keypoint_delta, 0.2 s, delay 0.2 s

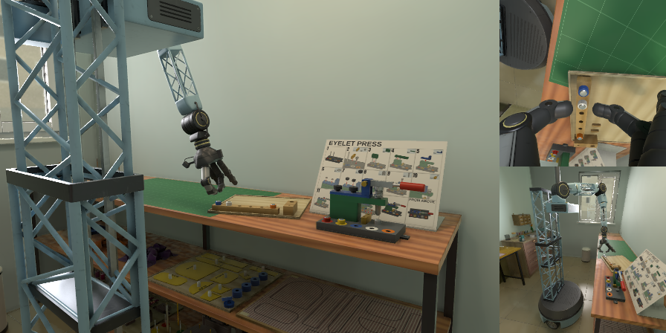R -125 257 1298, 29 95 -10, 30 1 96, 31, tips 0 -28 158, 30 125 157, 0 26 160, -30 123 158. Base. Camera 332, 0 12 99, 100 1 0

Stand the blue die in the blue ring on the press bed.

R499505501502501504500500495t500500500i500500500m500500500r500501499 B500500500
